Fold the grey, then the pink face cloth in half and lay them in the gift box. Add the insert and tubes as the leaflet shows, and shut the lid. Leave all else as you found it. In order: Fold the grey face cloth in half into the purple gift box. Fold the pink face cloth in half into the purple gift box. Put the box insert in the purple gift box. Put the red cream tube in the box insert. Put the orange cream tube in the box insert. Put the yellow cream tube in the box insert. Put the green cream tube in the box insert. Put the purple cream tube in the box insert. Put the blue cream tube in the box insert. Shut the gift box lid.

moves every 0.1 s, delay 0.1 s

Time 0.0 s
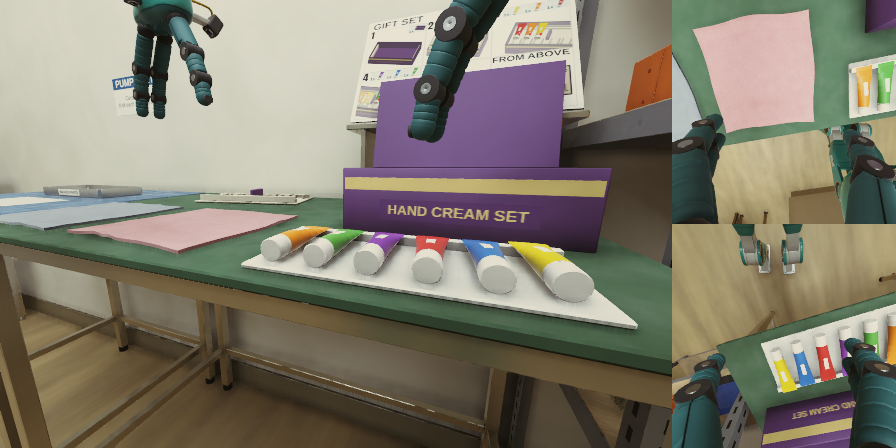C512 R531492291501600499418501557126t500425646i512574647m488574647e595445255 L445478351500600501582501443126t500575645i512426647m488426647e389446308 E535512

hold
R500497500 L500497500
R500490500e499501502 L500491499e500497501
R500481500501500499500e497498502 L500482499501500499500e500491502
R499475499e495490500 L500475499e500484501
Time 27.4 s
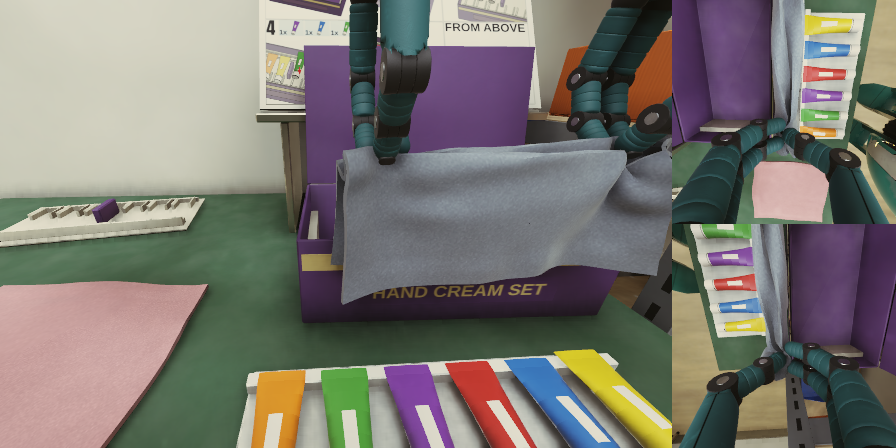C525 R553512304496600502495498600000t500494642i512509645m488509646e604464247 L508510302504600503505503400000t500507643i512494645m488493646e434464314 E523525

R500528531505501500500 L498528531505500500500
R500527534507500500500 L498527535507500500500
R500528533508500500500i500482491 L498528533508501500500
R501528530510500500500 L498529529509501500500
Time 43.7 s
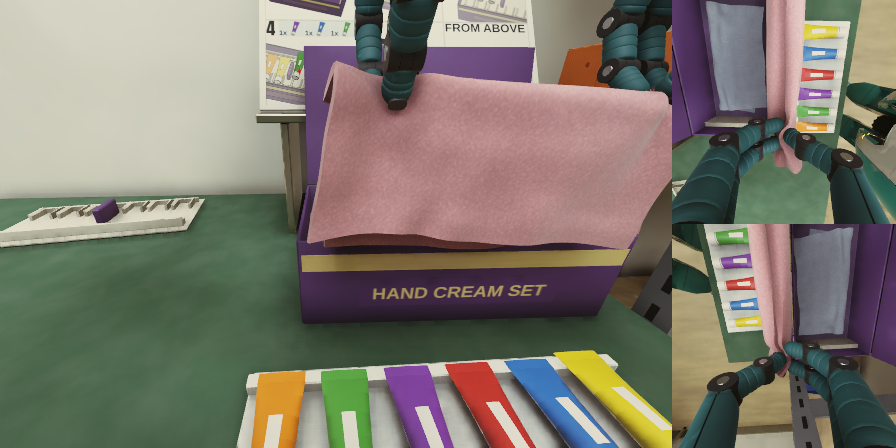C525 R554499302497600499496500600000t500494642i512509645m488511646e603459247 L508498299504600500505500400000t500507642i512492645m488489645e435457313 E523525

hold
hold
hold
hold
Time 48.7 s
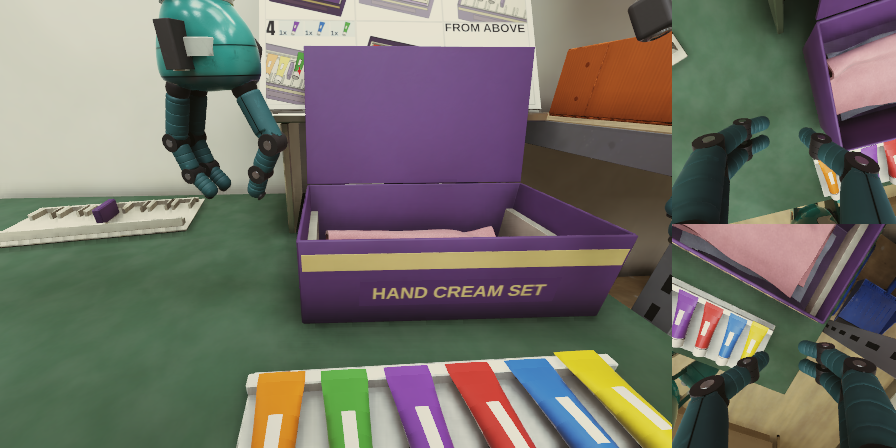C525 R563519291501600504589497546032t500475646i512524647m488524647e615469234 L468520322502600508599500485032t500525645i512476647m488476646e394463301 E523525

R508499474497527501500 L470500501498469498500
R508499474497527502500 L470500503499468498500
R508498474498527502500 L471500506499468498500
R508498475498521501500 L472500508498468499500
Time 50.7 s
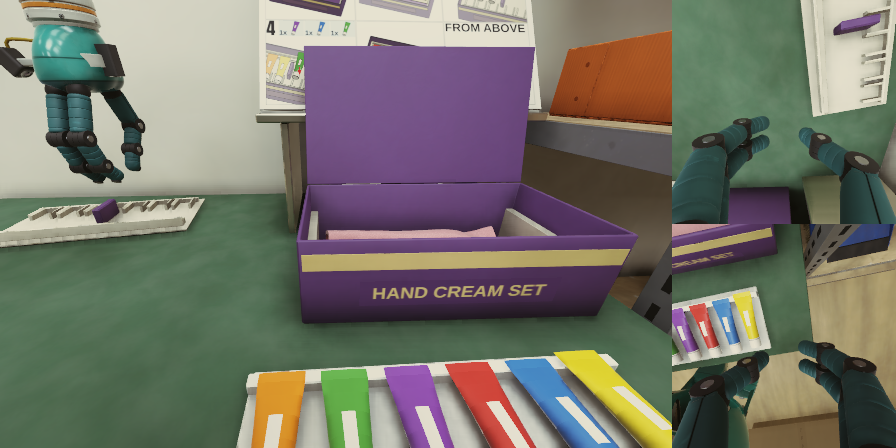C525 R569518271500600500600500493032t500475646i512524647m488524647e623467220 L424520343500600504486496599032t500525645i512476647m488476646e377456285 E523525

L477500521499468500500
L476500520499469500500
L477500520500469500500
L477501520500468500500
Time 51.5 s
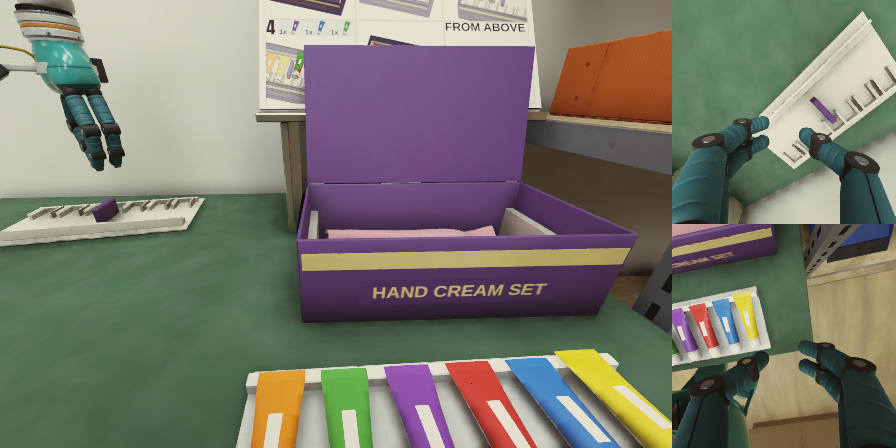C525 R569517271500600500600500493032t500475646i512524647m488524647e623467220 L404521360501600501411500545032t500525645i512476647m488476646e380460289 E523525

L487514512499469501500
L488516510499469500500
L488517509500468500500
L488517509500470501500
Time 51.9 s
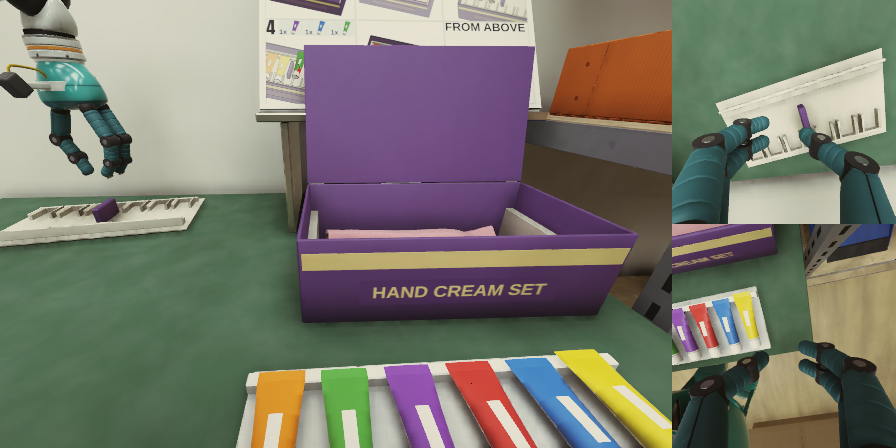C525 R569517271500600500600500493032t500475646i512524647m488524647e623467220 L398528364500600500400500499032t500525645i512476647m488476646e383464292 E523525

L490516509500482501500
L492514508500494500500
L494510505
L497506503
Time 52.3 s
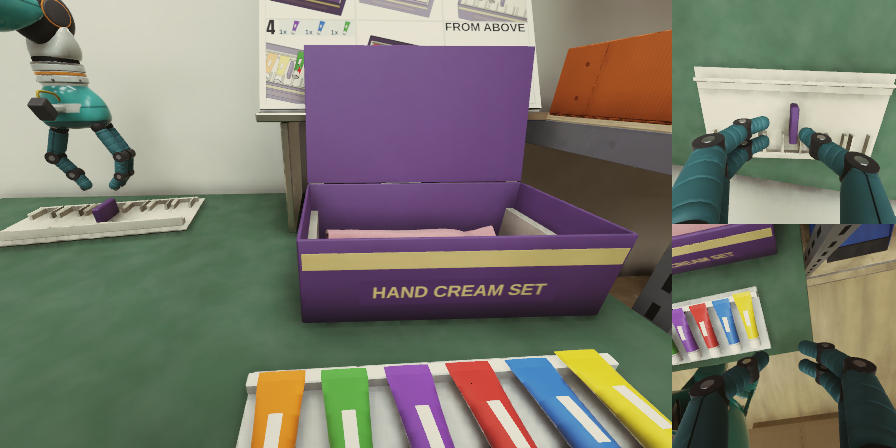C525 R569517271500600500600500493032t500475646i512524647m488524647e623467220 L394534368500600500403500477032t500525645i512476647m488476646e385468295 E523525

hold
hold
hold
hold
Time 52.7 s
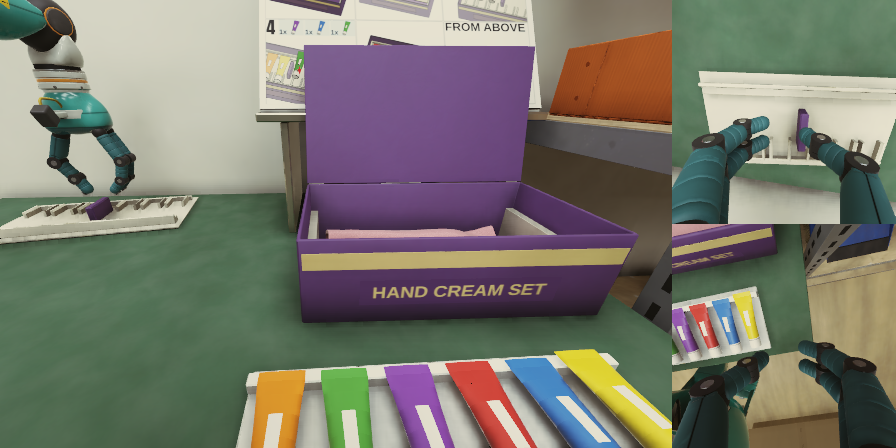C525 R569517271500600500600500493032t500475646i512524647m488524647e623467220 L393535368500600500403500477032t500525645i512476647m488476646e385468295 E523525

hold
L490500504500499500500
L481500507
L484500506500499500500
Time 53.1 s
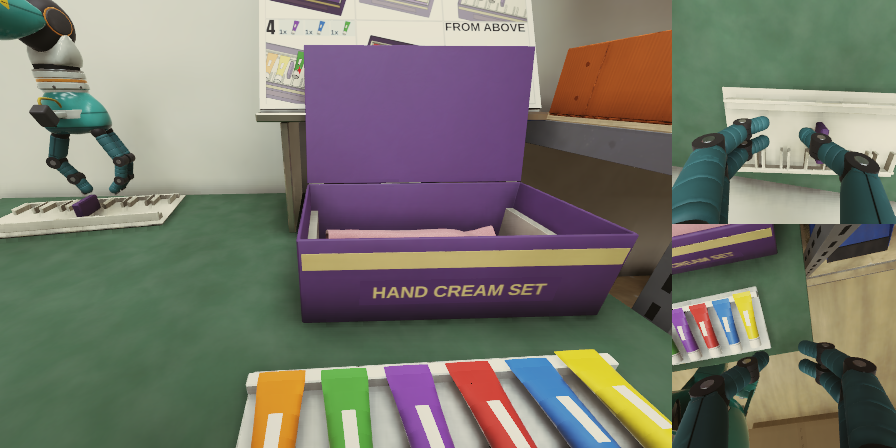C525 R569517271500600500600500493032t500475646i512524647m488524647e623467220 L390535369500600500403500476032t500525645i512476647m488476646e386469296 E523525

L492500503
hold
hold
hold
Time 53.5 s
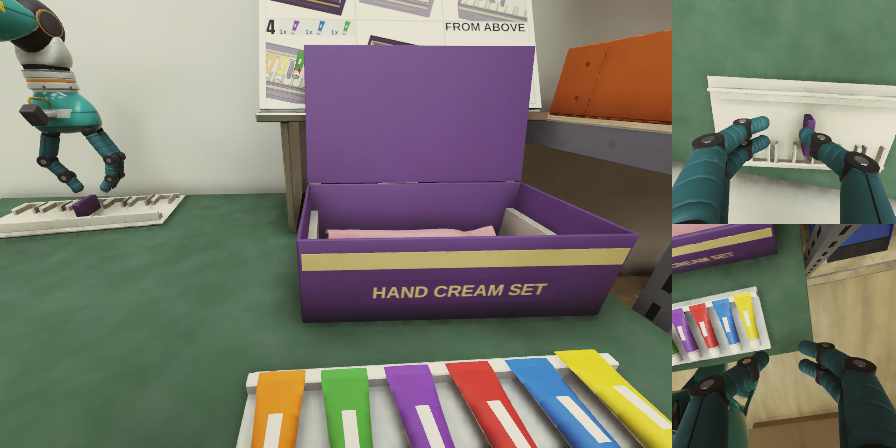C525 R569517271500600500600500493032t500475646i512524647m488524647e623467220 L387535370500600500403500476032t500525645i512476647m488476646e387469296 E523525

L489498505
L478497509
L475497510
L478497508501500501500
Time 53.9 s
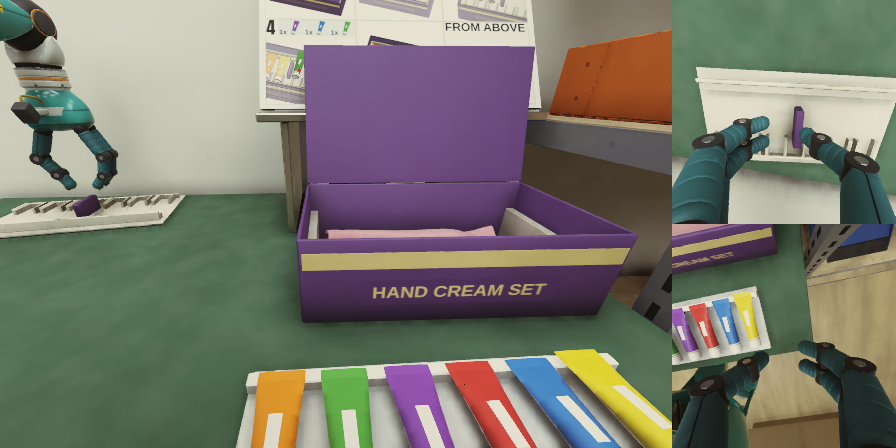C525 R569517271500600500600500493032t500475646i512524647m488524647e623467220 L380534373501600500403500475032t500525645i512476647m488476646e392471300 E523525

L485498505
L492498503
hold
hold
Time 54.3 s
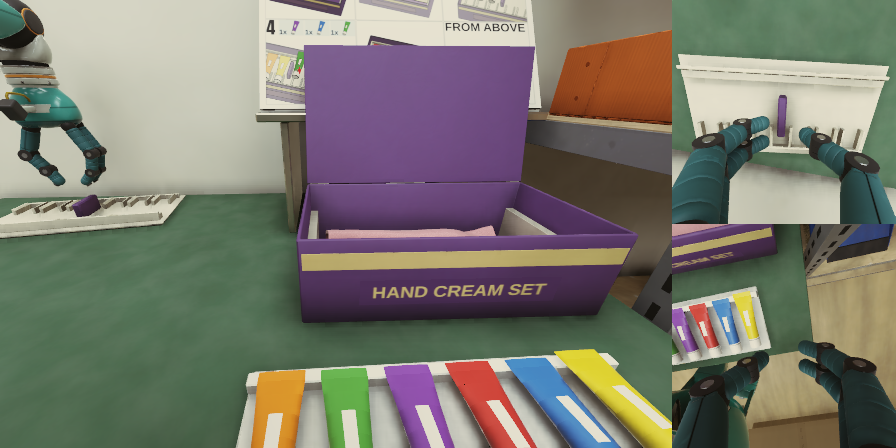C525 R569517271500600500600500493032t500475646i512524647m488524647e623467220 L376533374500600501403500475032t500525645i512476647m488476646e395472302 E523525

hold
L499514499t500499500i500502500
L500528498499500500500t500492498i500507498m500505499
R500500500 L500531499t500497500i500504500m500503500
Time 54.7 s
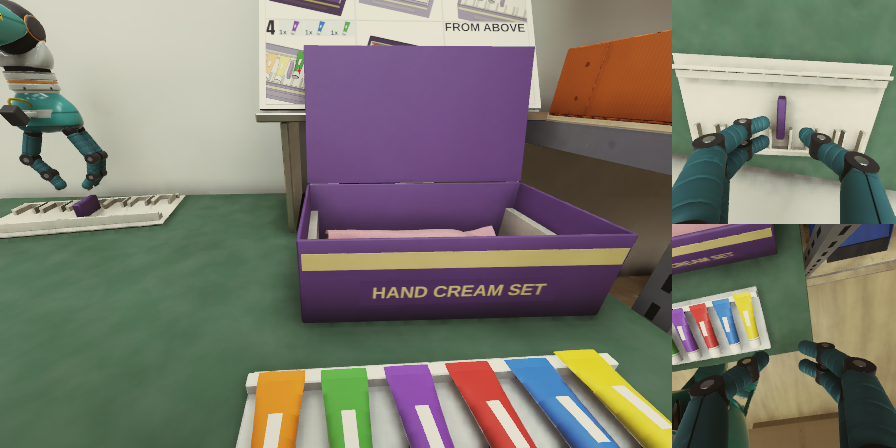C525 R569517271500600500600500493032t500475646i512524647m488524647e623467220 L375539374500600500403499475029t500523645i512478647m488477646e396475302 E523525

L500524500t500495499i500504499m500504499
L500515500t500489496i500509497m500509497
L501508500t500497501i500504501m500504501
Lt500498501i500499501
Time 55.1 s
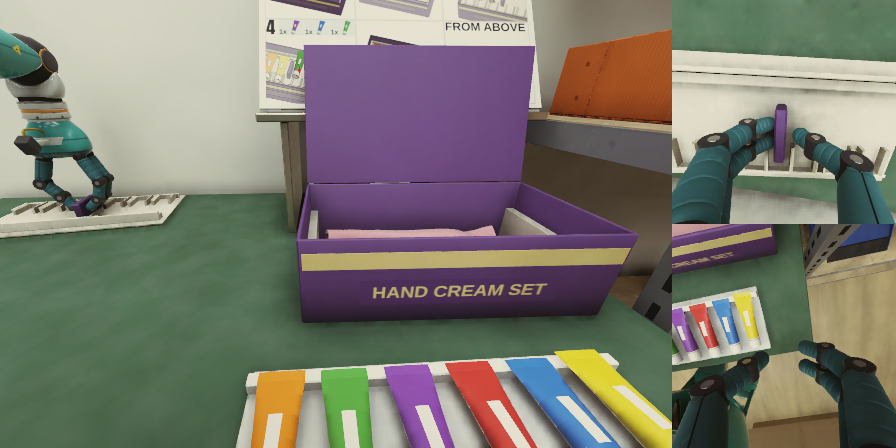C525 R569517271500600500600500493032t500475646i512524647m488524647e623467220 L376546374500600500403500475012t500514643i512485645m488484645e398479303 E523525

Lt500501503i500495502m500501502
Lt500497501i500496500m500504500
Lt500496501m500505500
Lt500495500m500501500
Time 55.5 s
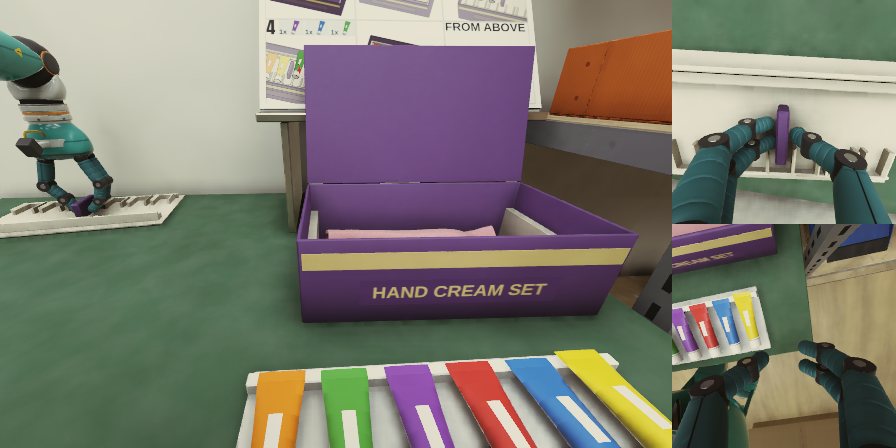C525 R569517271500600500600500493032t500475646i512524647m488524647e623467220 L376547374500600500403499475014t500514646i512481647m488486647e398479303 E523525

Lt500495500
L499499500t500493497i500505499m500506498
L500493500t500485492i500513496m500515494
L501485500t500477486i500520492m500523489
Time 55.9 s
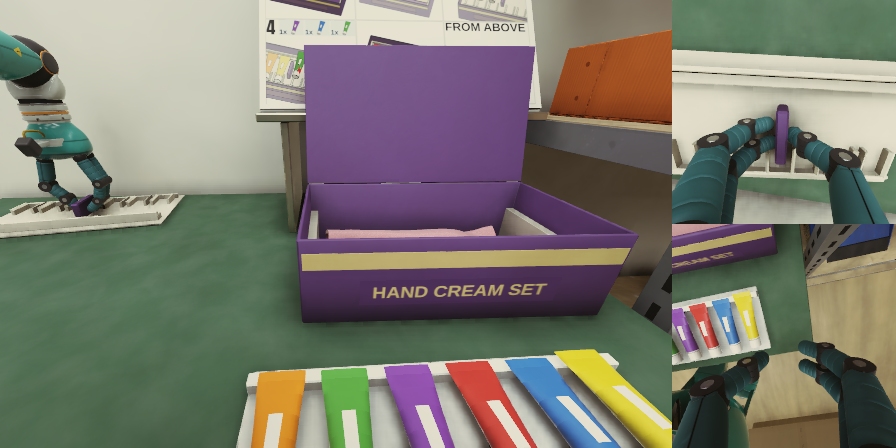C525 R569517271500600500600500493032t500475646i512524647m488524647e623467220 L376546374500600500403499475008t500510645i512484646m488486647e398478303 E523525

L500471500t500477486i500518492m500523489
L500459500t500477487i500518493m500524489
L500453501i500518493
L501453500500501500500
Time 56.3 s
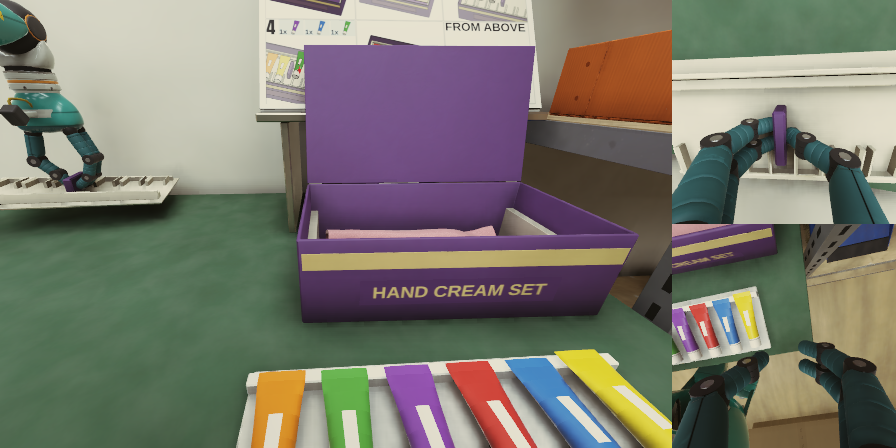C525 R569517271500600500600500493032t500475646i512524647m488524647e623467220 L376530374500600500403500475006t500509644i512485645m488487646e395470302 E523525

L504461498500504500500
L508470496500508500500
L510481495500518500500
L510490495499528500500
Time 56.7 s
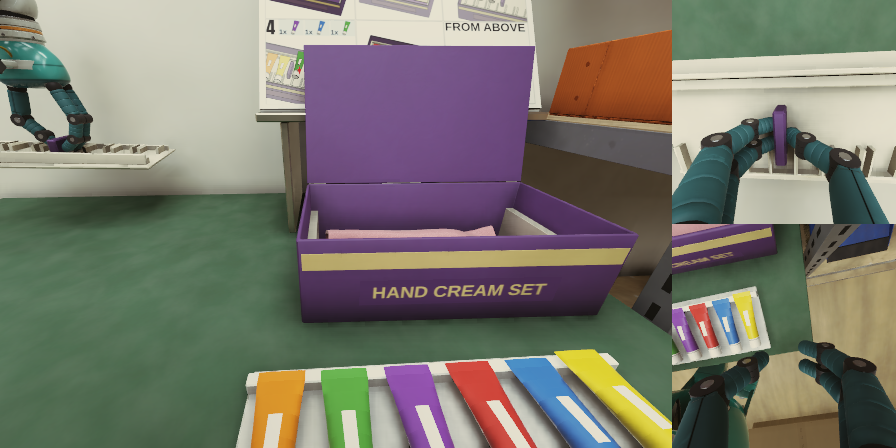C525 R569517271500600500600500493032t500475646i512524647m488524647e623467220 L379517373499600500401499490006t500509644i512485646m488487647e391463299 E523525

L511495495499533500500
L513497495499534499500
L513498494500535499500
L514500494500534500500
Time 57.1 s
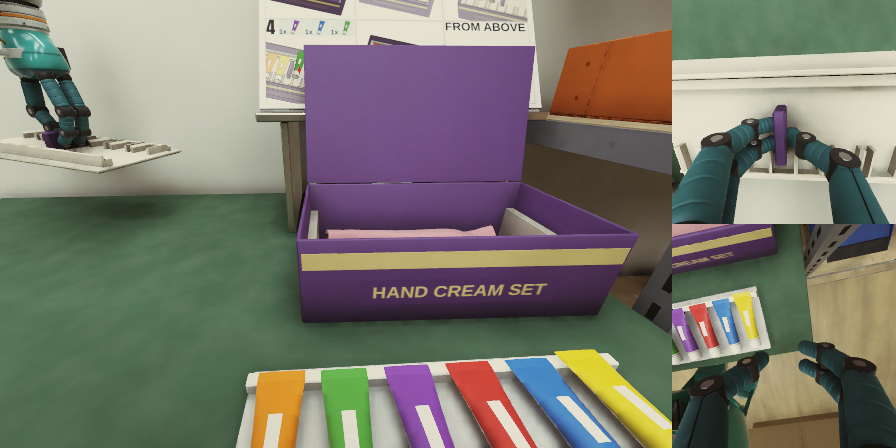C525 R569517271500600500600500493032t500475646i512524647m488524647e623467220 L384515370499600500408500539006t500509644i512485646m488487647e388462297 E523525

L514500493499534500500
L515500494499534500500
L515500494500534499500
L515499493500534499500e495494495
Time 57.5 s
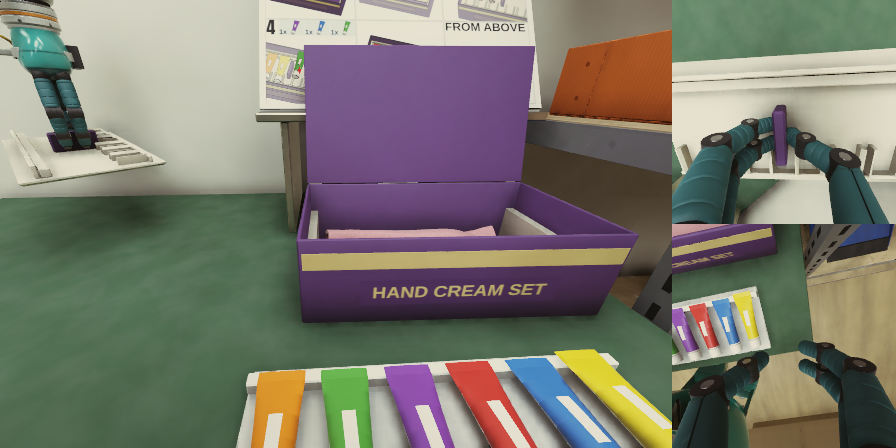C525 R569517271500600500600500493032t500475646i512524647m488524647e623467220 L390515368498600499439500579006t500509644i512484646m488487647e386461294 E523525

L515499494500534500500
L515500495500534500500
L515501494499534500500
L514499493499534500500
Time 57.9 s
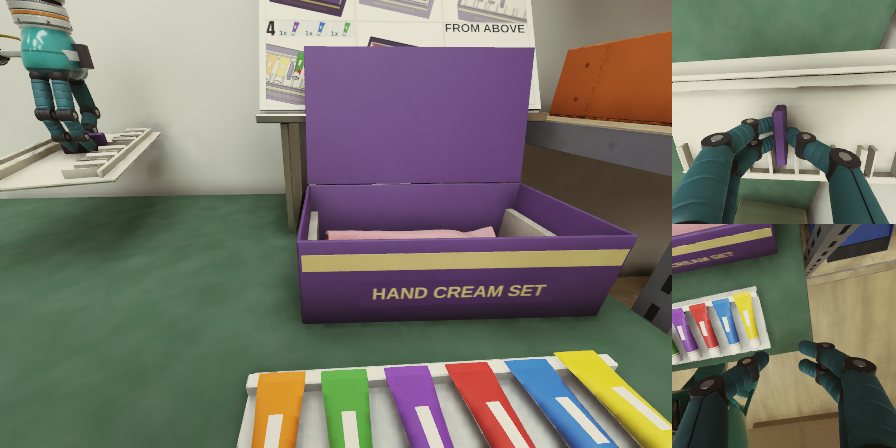C525 R569518271500600500600500493032t500475646i512524647m488524647e623467220 L397516365498600500485500599006t500509644i512485646m488487647e384460293 E523525

L514499493499535500500
L514500493499534500500
L515500494499534499500
L515500494499534499500i500519491
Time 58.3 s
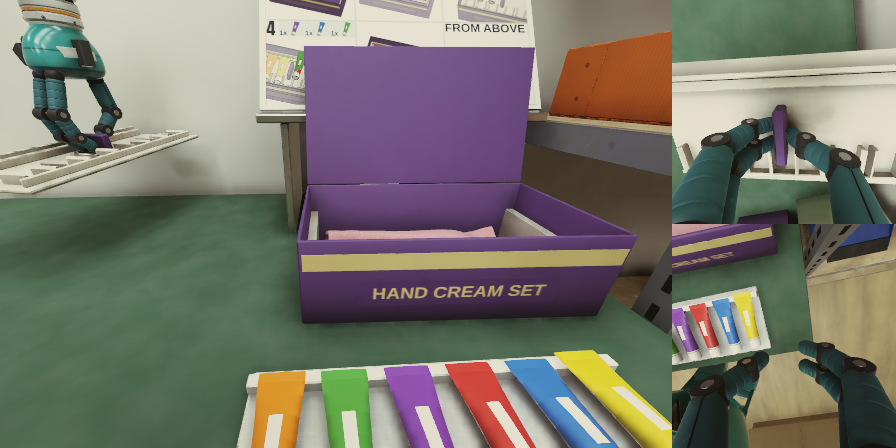C525 R569518271500600500600500493032t500475646i512524647m488524647e623467220 L403515363497600500536501593006t500509644i512485646m488487647e383459292 E523525

L515500493499534500500
L515499493499534500500
L515499494499534500500
L515500494499534500500
